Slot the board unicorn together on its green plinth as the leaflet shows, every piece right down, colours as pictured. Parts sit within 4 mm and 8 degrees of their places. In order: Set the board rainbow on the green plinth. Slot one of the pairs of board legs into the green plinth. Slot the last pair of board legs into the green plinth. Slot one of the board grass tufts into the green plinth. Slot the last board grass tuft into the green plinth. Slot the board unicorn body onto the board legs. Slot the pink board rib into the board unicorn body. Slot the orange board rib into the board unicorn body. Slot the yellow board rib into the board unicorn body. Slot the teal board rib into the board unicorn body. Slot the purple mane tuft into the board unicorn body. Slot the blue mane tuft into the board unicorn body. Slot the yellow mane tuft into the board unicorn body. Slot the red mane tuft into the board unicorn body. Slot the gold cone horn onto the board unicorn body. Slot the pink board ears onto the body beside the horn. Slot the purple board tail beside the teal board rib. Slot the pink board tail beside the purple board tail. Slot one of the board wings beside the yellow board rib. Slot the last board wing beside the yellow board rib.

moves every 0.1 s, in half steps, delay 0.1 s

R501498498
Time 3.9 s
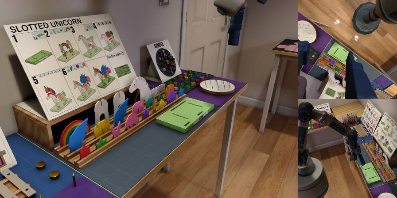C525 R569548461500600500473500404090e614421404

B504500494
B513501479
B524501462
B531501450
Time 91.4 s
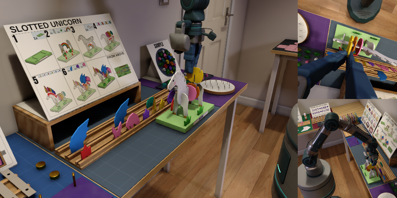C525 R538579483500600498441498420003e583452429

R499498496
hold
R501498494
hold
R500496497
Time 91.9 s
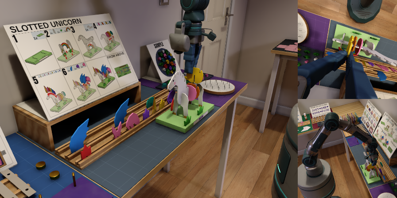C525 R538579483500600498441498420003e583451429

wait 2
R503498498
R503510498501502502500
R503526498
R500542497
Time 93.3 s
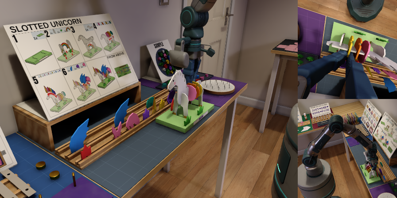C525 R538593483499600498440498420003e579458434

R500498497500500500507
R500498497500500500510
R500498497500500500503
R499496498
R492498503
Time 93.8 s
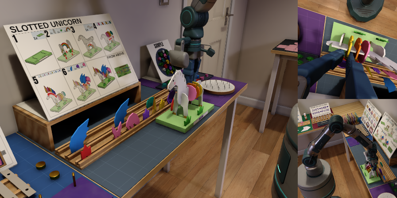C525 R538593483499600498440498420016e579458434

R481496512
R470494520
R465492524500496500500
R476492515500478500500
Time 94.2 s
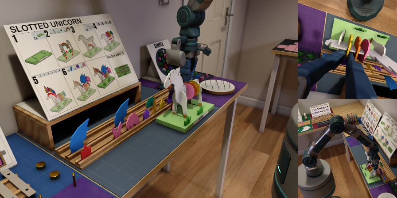C525 R534593486499600498440498420008e576461436

R488490504502460499503
R488490493502450499500
R475492488501446497500
R446500481501434497500
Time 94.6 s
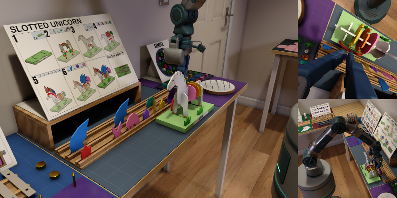C525 R530591487501600498466498406011e574462436

R417506475501420498500
R399508468502412498500
R398510467502406498500
R414520470504406499500
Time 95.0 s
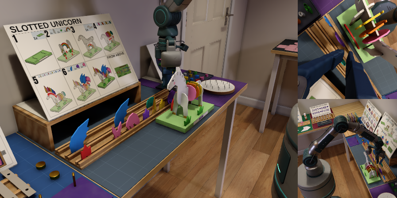C525 R512593482504600500525499403011e562468432

R433532479504410499500
R461538487502428501500
R482536493502448501500
R497520497501472501500
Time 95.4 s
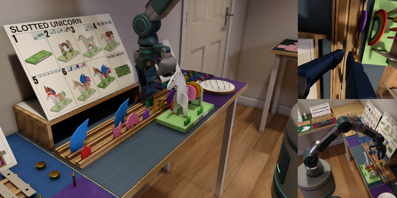C525 R499600478504600503575499434011e555475432

hold
hold
hold
hold
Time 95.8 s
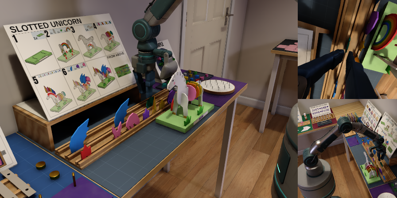C525 R499602478503600504580500440011e555475432

R502498499
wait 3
R502514499500498500500
R502530499
R502540499
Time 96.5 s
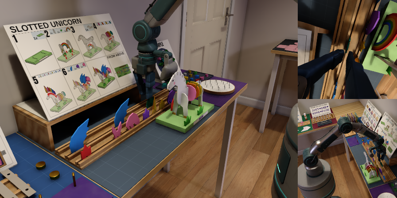C525 R499606478503600504581500441011e554478432

R500540500
R500532500
R500522500
R500510500
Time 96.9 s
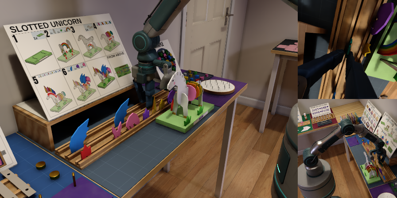C525 R499613479503600504581500441011e552482434

R500502497500500500489
hold
hold
hold
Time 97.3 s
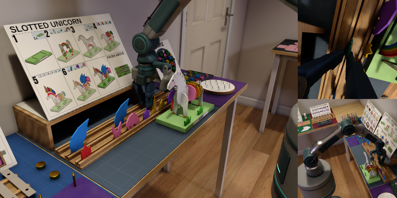C525 R499613479503600504581500441004e552483434

hold
hold
R502496499
R502490499
R502480499
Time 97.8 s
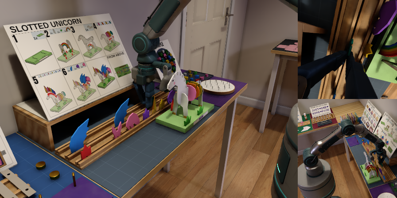C525 R499613479503600504581500441003e552482434

R502472499
R503466498
R503454498500512500500
R510442500500528500500
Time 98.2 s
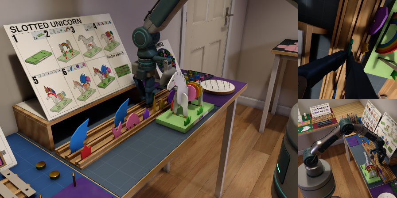C525 R499606479503600504579500438003e554478433

R528426506500548500500
R552416512499564499500
R583426521499576499500
R607446528498582499500
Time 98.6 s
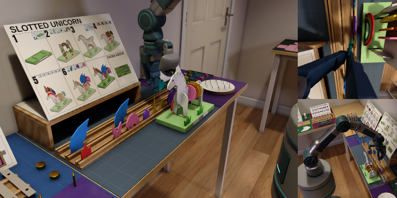C525 R509591482504600502545500411003e563467431

R620462532498580499500
R622468534498576499500
R616474532498572498500
R605476530498566498500
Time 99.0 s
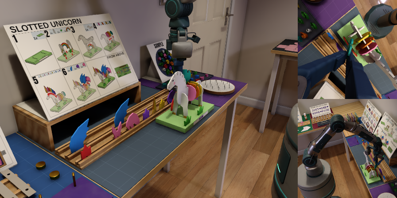C525 R534584489504600498489499401003e578458434

R573486520498556498500
R543494508500548498500
R518502502499546498500
R506502499500546500500
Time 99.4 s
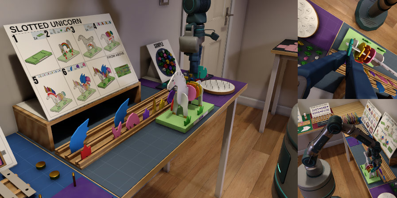C525 R545583492504600495452498412003e584456436

R502502499500530500500
hold
hold
hold
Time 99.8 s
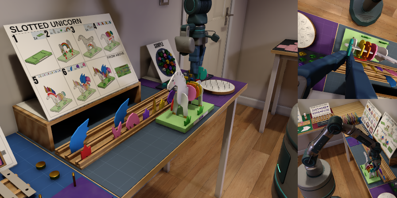C525 R545583492503600495441498419003e584456436

R500498497502500499500
R499502496503502498500
R499518496
R500534497
R502544499
